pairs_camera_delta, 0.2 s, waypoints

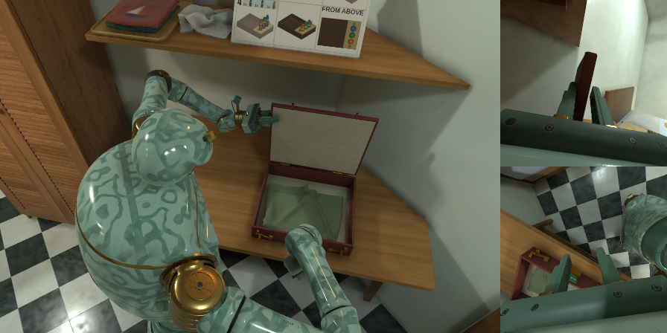R 166 314 1052, 15 59 79, -86 48 -19, 41. L 96 -183 1278, 91 -3 -41, -23 79 -57, 23. Base. Camera 1184, 1 -66 -75

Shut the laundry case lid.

R: position x=+0 y=+0 z=+0 rotation rx=+0.2 ry=+0.1 rz=-0.1 | L: position x=-11 y=+38 z=-24 rotation rx=+5.0 ry=+1.1 rz=-0.6 | base forward=+0 left=+0 turn_left=+0.0
